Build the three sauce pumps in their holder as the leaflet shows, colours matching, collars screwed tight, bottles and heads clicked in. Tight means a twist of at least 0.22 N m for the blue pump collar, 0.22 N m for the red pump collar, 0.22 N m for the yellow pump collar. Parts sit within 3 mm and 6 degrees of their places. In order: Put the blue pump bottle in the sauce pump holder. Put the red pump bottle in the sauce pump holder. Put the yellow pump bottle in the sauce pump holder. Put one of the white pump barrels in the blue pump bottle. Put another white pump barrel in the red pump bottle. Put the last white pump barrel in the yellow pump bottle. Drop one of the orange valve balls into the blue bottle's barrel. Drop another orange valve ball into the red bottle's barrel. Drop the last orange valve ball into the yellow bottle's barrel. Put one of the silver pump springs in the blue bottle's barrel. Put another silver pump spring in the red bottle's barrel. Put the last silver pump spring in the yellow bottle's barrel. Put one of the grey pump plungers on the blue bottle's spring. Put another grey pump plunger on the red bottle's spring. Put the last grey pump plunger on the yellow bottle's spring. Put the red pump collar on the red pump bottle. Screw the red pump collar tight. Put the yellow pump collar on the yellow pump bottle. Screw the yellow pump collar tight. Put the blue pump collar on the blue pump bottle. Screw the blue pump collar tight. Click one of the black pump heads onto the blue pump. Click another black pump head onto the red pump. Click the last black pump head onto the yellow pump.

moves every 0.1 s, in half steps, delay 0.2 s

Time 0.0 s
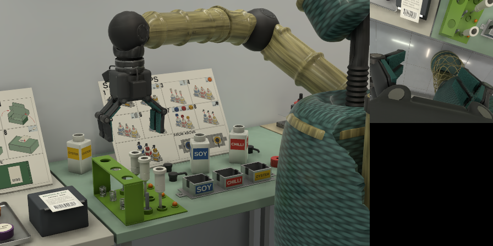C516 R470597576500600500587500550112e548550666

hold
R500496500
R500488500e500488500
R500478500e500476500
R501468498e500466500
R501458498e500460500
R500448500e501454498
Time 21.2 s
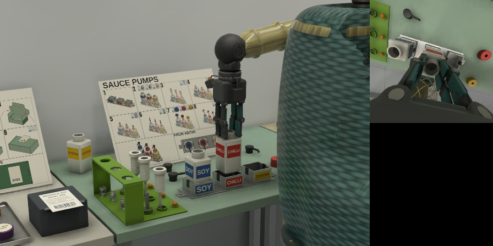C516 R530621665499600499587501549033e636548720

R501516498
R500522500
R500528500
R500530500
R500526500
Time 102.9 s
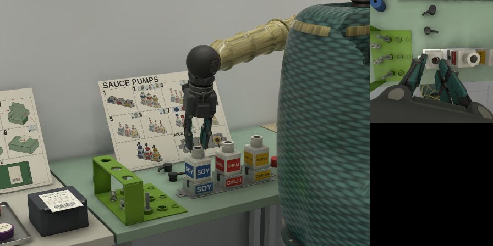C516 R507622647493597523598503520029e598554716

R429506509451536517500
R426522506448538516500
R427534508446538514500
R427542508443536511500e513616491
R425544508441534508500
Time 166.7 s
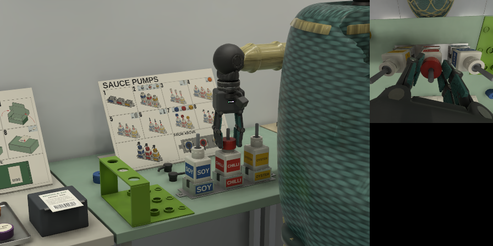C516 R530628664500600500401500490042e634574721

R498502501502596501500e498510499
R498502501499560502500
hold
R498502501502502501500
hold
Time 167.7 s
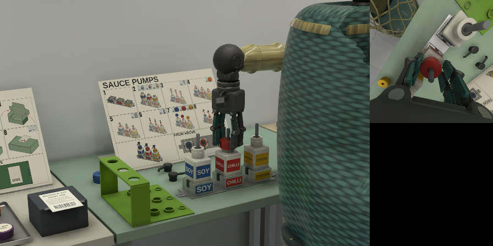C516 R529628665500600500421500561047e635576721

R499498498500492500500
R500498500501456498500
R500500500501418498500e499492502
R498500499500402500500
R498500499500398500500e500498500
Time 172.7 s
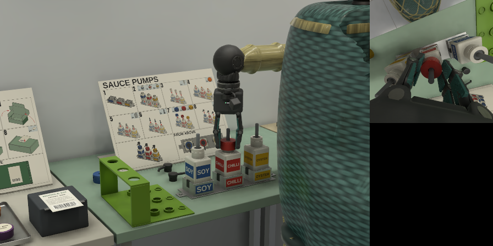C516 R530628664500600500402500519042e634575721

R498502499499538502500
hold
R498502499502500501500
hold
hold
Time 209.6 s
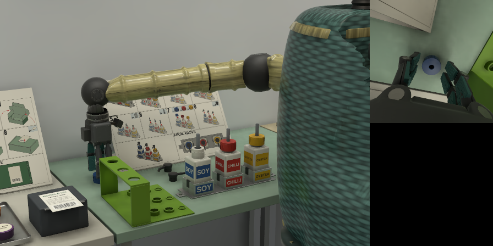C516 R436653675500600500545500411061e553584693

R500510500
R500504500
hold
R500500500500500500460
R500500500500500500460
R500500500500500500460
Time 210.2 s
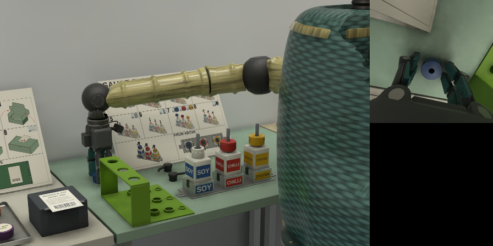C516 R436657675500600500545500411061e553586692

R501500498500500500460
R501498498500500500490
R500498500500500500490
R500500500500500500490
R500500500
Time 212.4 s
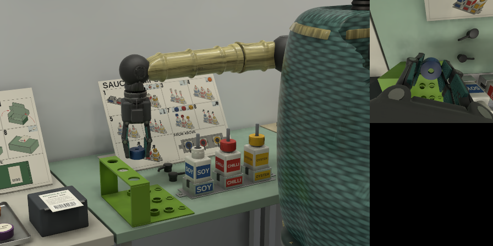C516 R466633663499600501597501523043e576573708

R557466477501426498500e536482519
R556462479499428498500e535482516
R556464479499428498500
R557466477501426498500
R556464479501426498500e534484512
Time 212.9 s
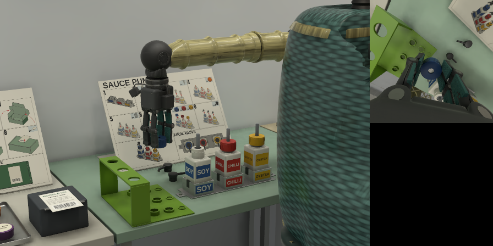C516 R481623657499600500560500580043e586567713

R554466478499430498500e534490512
R547470482499440498500e525490507
R538474484501448498500
R529482487501460498500
R521486491501474498500
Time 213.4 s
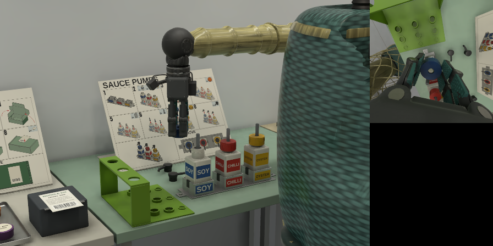C516 R495614652499600500500500600043e596563716

R512492495498486499500
hold
hold
hold
hold
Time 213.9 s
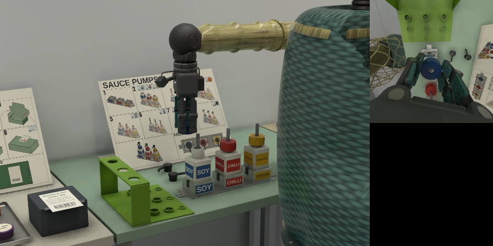C516 R499612650499600500482500598043e599561717

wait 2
R515502504502498501500
R531504509
R537502510
R533502509501500498500e531508509
R519504507e519506505
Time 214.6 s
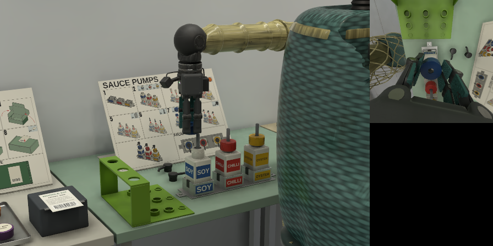C516 R503612651499600501482499598043e602561718

R506506502e506502502
R501514498e498506499
R501522498e498512499
R500524500e500514500
R499522502e500514500
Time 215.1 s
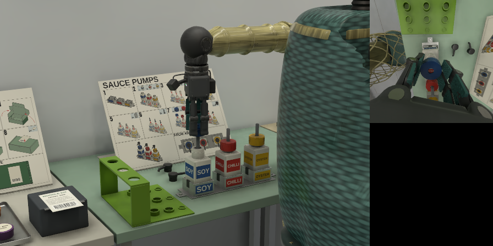C516 R507614652500600501482499598043e606563719

R500520500
R500518500500500500506
R500518500
R500518500
R500518500
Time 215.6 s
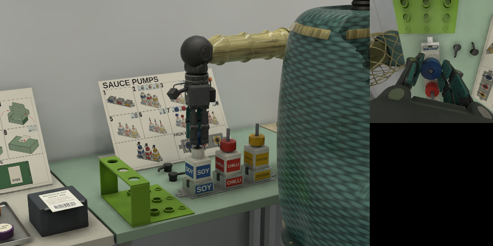C516 R507621653500600501482499598043e606566719

R500516500
R500514500
R500514500
R498512499
R498510499500500500510
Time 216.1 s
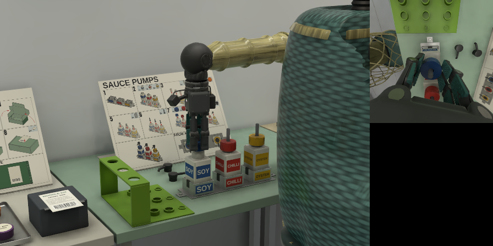C516 R507625653500600501482499598043e607568719

R498508499
hold
hold
hold
hold
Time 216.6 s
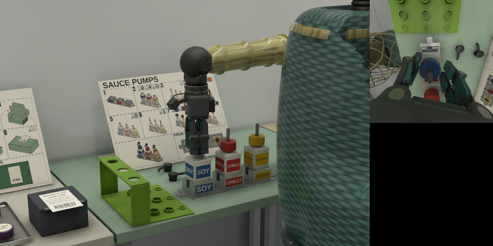C516 R507627653500600500482500598053e606570719

R500500500
hold
hold
R503498497
R503496497499500502487
hold
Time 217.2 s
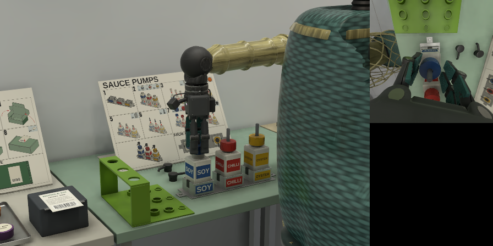C516 R507627653500600501482500598053e606569719

hold
R500500500
R500500500500506500496e502510501
R500500500500542500500e500510500
R500500500498582499500
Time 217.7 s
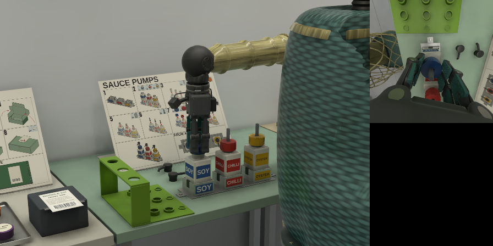C516 R508627652499600500482500598042e607569719

R500500500498600499500e502504501
R500500500500602500500
R501500498499602502500e502508501
R501500498499602502500
R501502498498602501500
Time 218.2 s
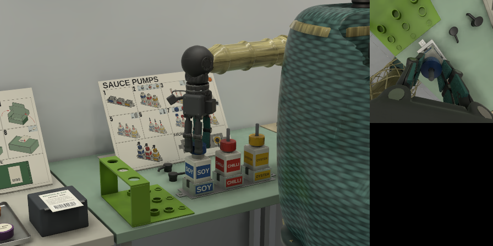C516 R508627652500600500541500591042e607570719

R499502498498602501500e504508501
R499502498499602502500
R499502498499602502500e502510501
R499502498499602502500
R499502498499602504500e502508499
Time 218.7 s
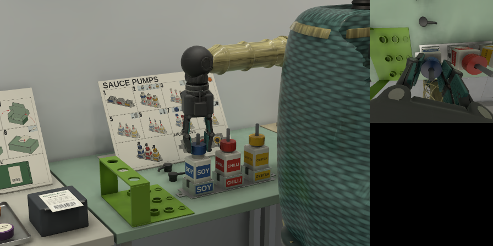C516 R508627652501600501598499517042e607571719

R499502498501602504500
R499502498501602502500e502508501
R498502499501602502500
R498502499501602502500e502506501
R496502499501602502500e502510501
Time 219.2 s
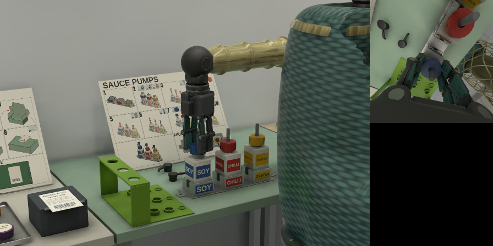C516 R508627652501600500562499422042e607573719

R496502499501602502500
R496502499501602502500e502508501
R496502499501602502500
R498502499502602501500e500508500
R498502499502602501500
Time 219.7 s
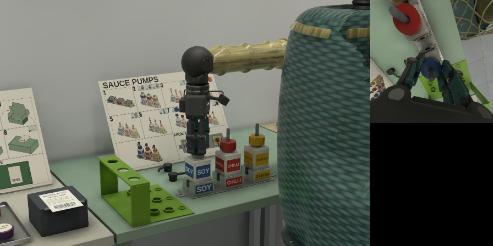C516 R508627652500600499480499402042e607574719

R498502499502604501500e498504499
R498502501502604501500
R498502501502602501500e498506499
R498502501502602501500e498510499
R498502501502602501500
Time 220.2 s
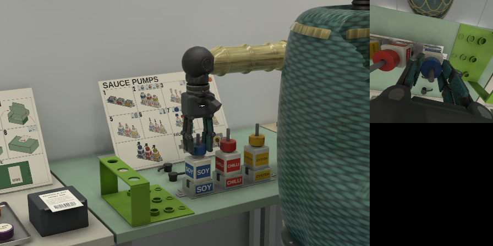C516 R508628652500600499408499461042e607576719

R498502501502594501500e500508500
R500502500500560500500
hold
hold
hold
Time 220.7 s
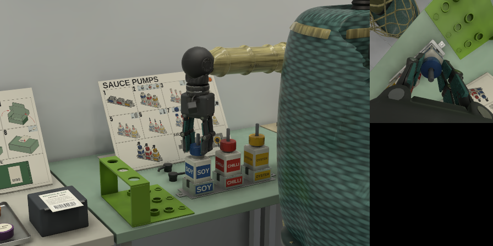C516 R508628652500600500414500551042e607578719

R500502500500500500511
hold
hold
hold
R501498498500476500500
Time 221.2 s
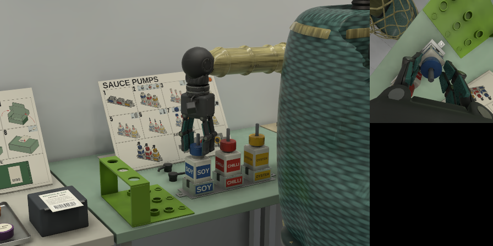C516 R508628652500600500415500552053e607578719

R500500500501434498500e496496499
R500500500502406499500
R500500500500400500500e498490499
R500498500500398500500e500494500
R500498500500398500500
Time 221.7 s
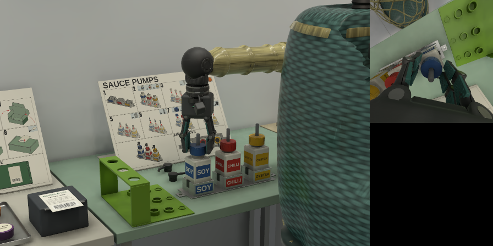C516 R508628652500600500401500513053e607577719

R498500499500398500500e500498500
R498500499500398500500
R500500500500398500500e502498501
R500500500500398500500
R500500500500398500500e502496501
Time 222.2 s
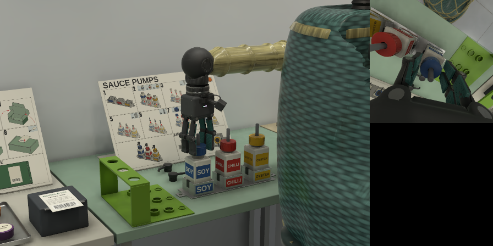C516 R508628652500600500434500425053e607575719

R500498500501398498500
R501500498501398498500e496498499
R498500499500398500500
R498500499500398500500e500498500
R500500500500398500500
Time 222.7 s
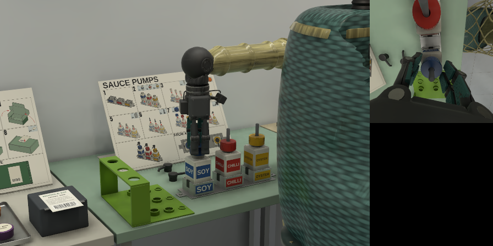C516 R508628652500600500515500401053e607574719

R500500500500398500500e502496501
R500500500501398498500
R500500500501398498500e496496499
R500498500500398500500
R500500500500422500500e502500501
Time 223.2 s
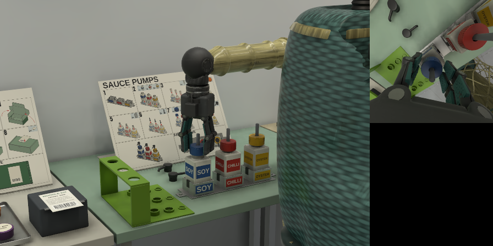C516 R508628652500600500594500466053e607572719

R500500500500462500500
hold
hold
R501498498500502500487
hold
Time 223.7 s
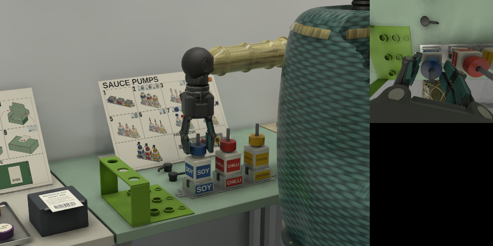C516 R508628652500600500598500521053e607572719

hold
R498500499500500500497
R498500499500506500500
R498500499500542500500
R498502499500582500500e498502499
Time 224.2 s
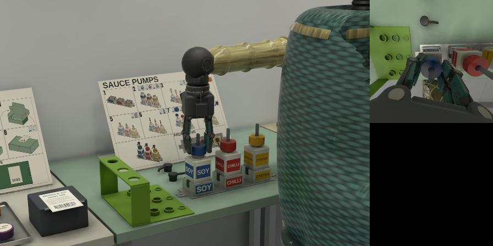C516 R508628652500600500598500520042e607572719

R498502499500600500500e500510500
R498502499500602500500
R498502499500602500500e500508500
R498502499499604502500
R498502499499604502500e504508501
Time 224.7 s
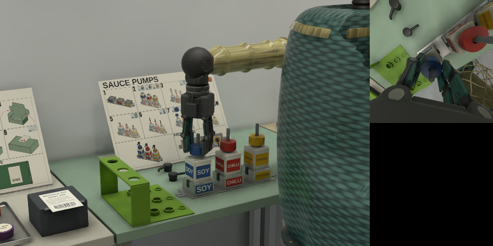C516 R508628652500600500588500452042e607572719

R498502499500604500500
R498502499500604500500e500508500
R498502499501602502500
R498502499501602502500e502508501
R498502499500604500500
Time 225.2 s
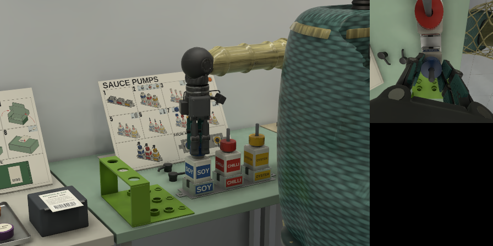C516 R508628652500600500509500400042e607574719

R498502499500604500500e500510500
R500502500499602502500
R500502500499602502500e501514498
R499502498500602500500
R501502498500602500500e500506500
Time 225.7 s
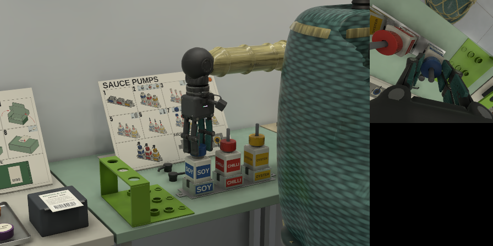C516 R508628652500600500429500429042e607575719

R501502498500602500500e502508501
R501502498500602500500e502512501
R501502498499594502500
R501502498500560500500
hold
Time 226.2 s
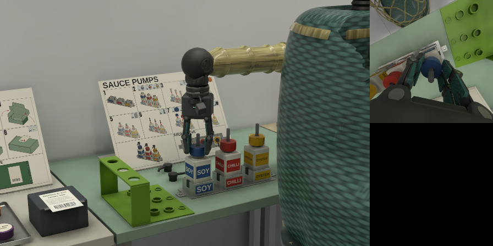C516 R508628652500600500404500528042e607578719

hold
hold
R500502500500500500511
hold
hold
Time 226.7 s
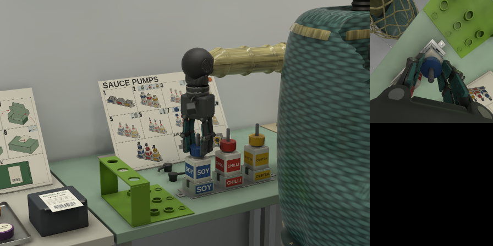C516 R508628652500600500415500552042e607578719

hold
R500500500500476500500e499506498
R500500500500436500500
R501500498500408500500e498492499
R501500498500400500500e498498499
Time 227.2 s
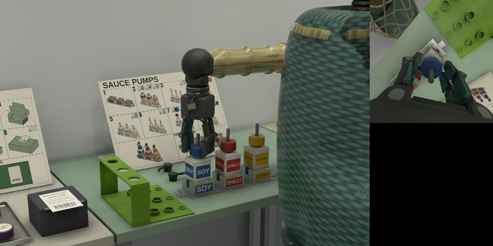C516 R508629652500600500411500546053e607578719

R500498500500400500500
R500498500500400500500e500494500
R500500500500400500500
R498500499500400500500e498496499
R498498499500400500500
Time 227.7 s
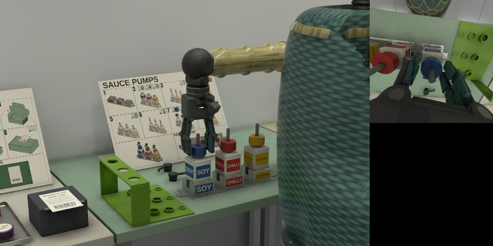C516 R508629652500600500409500458053e607577719

R500500500500400500500e500494500
R500500500500400500500
R500500500500400500500e500494500
R500498500500400500500
R500500500500400500500e500496500
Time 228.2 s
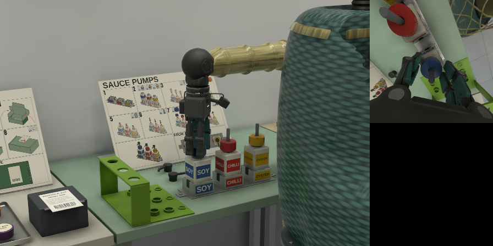C516 R508629652500600500473500404053e607574719

R500500500500400500500e500498500
R500500500501400498500e496496499
R498498499502400499500
R499500498500400500500e500498500
R501500498500400500500
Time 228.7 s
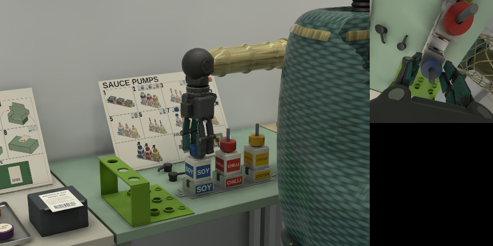C516 R508629652500600500570500429053e607573719

R500500500500400500500e500496500
R498500499500422500500
R498500499500462500500
hold
hold
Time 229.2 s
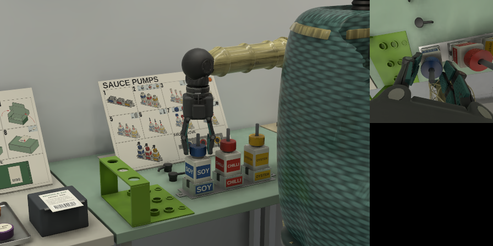C516 R508629652500600500600500504053e607572719

R501500498500502500487
hold
hold
hold
R498500499500506500500
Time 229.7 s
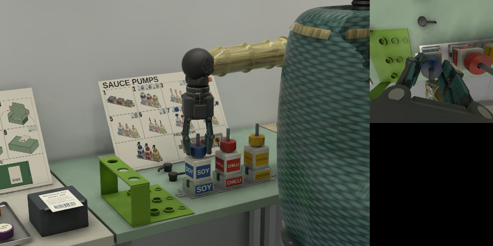C516 R508629652500600500599500513044e607571719

R498500499500542500496e500510500
R498500499500580500500
R498500499500596500500e498508499
R500500500499600502500
R500500500499600502500e504504501
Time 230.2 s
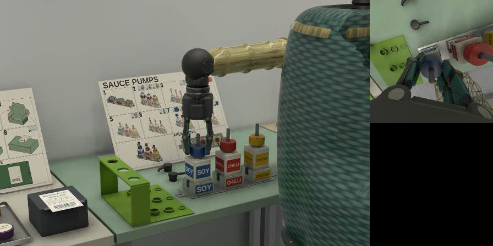C516 R508629652500600500598500483043e607572719

R500500500500600500500
R500500500499600502500e499508498
R500500500499600502500
R500500500499600502500e499508498
R500500500500600500500
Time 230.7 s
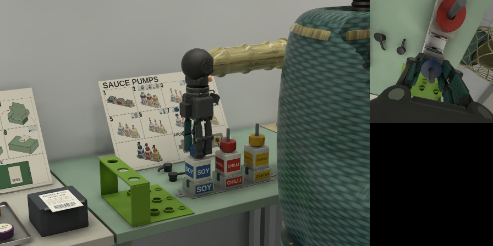C516 R508629652500600500552500414043e607574719

R500500500500598500500e502510501
R500500500502598501500
R500500500501600502500e502506501
R500500500499600502500
R500500500500600500500e502508501
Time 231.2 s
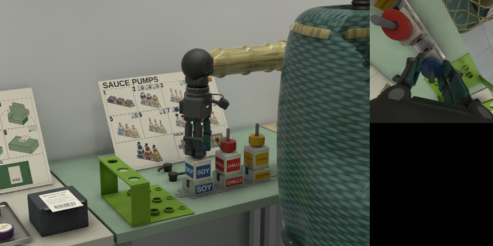C516 R508629652500600500461500408043e607575719

R500500500500600500500e499514498
R500500500499600502500
R501500498499600502500e499508498
R501500498500600500500
R500502500499588502500e504506501
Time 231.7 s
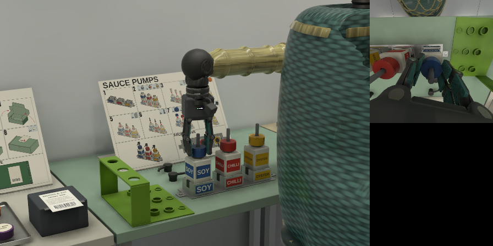C516 R508629652500600500402500478043e607577719

R500502500502552501500
hold
R500500500500504500500
hold
R500500500500502500516
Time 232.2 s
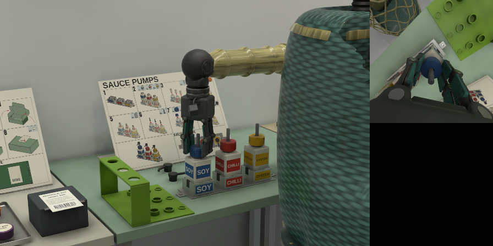C516 R508629652500600500411500545042e607578719

hold
hold
hold
R500494500
R500478500500496500500e500496500
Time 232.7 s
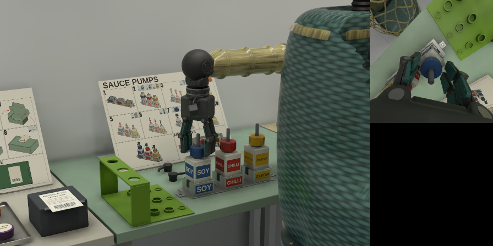C516 R508629652500600500411500545059e607578719

R497456503500484500497
R489432509500462500500
R484420518500444500500e492454500
R482432520500436500497e492464500
R482454520500434500494e490478497
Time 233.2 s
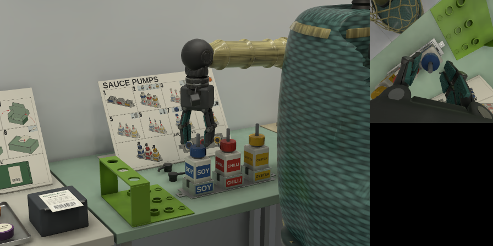C516 R507620654500600500405499532055e607573719

R481478522501434498500e492490500
R481496522500432500497e496502499
R481516522500430500500e496516499
R483528524500428500500e498520499
R481538524500428500500e498520499
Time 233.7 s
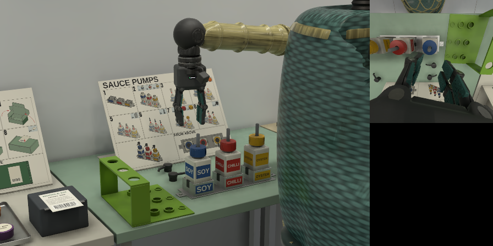C516 R503610659500600500403500477047e605568718

R481540524500428500500e497520497
R481542524502426501500e496522499
R481548522502426501497e498520499
R481554524500426500500e495528496
R481554524500428500500e497524497
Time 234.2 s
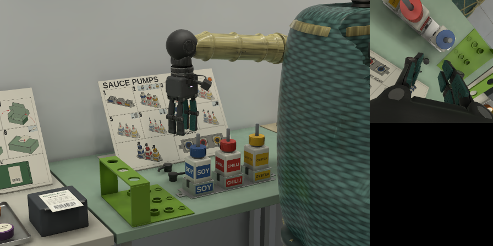C516 R497618666500600499440500420046e604574718

R481574522500428500500e499528498
R482582520500432500500e497534497
R484572520502442501500e495534495
R488562513502454501500
R491548510499466502500
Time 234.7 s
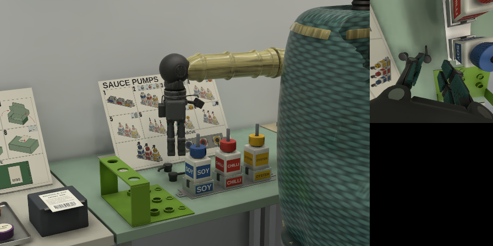C516 R492638673500600500511500401043e602582717

R494532507499478502500
R499516504502490501500
R500506500500496500500
hold
R500500500500500500500
